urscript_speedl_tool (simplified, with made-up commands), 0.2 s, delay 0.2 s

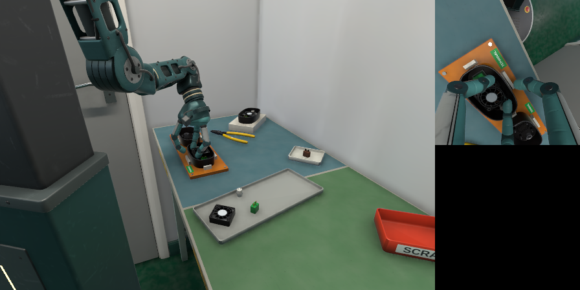R -102 359 722, -20 98 -6, -75 -11 65, 44, tips 0 -35 152, 19 11 149, -30 17 152. Base. Camera 1210, -2 43 90, 100 4 0

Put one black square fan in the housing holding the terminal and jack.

speedl(in_tool([0.002, 0.000, 0.001, 0.00, 0.00, 0.00]), a=5)
rq_move(205)
set_thumb([0.000, -0.025, 0.007])
set_index([0.000, 0.000, 0.000])
set_middle([-0.030, 0.012, 0.007])
set_base([0.000, 0.000, 0.00])
